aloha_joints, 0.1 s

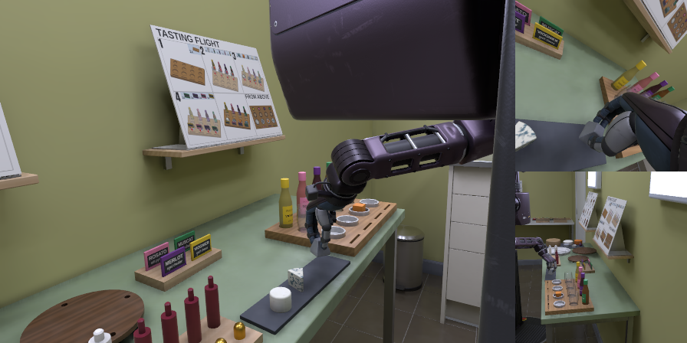R joints 23 56 -63 123 7 -72 81, 394 -196 912, 0 0 -100, 98 -18 0, 18, tips 13 22 104, 20 53 105, 5 53 105, -8 35 48, -18 34 43. Torso joints 813. Base. Camera -114 217 1178, 87 -47 -18, -48 -87 -4
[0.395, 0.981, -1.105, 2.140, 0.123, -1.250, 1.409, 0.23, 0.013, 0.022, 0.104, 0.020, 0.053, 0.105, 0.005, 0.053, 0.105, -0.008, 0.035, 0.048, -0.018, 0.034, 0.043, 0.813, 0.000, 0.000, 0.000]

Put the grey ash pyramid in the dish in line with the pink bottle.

[0.419, 0.999, -1.034, 2.080, 0.197, -1.297, 1.471, 0.05, 0.014, 0.034, 0.101, 0.019, 0.046, 0.103, 0.005, 0.048, 0.103, -0.009, 0.036, 0.047, -0.018, 0.035, 0.043, 0.813, 0.000, 0.000, 0.000]
